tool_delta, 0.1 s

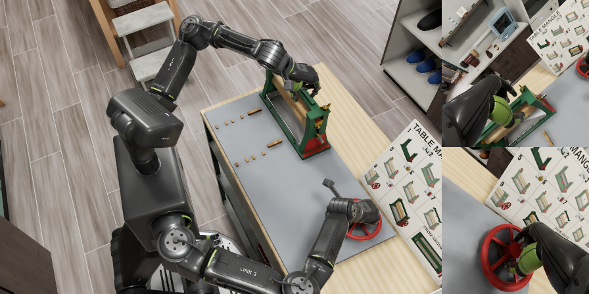R 320 1262 543, -1 100 1, 92 1 39, 33, tips 15 14 124, 15 79 125, 7 44 75, -10 40 66, -22 39 59. L 161 982 842, 1 100 0, -97 1 -24, 24, tips 15 -19 124, 15 -74 125, 6 -43 74, -10 -40 66, -21 -39 59. Base. Camera 1310, -9 82 56, 99 11 0

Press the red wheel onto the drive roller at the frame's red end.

R500500500500500500498t500503500i500498500m500500500r500500500l500500500 L500500500500500500499t500500500i499500500m500500500r500500500l500500500 B500500500
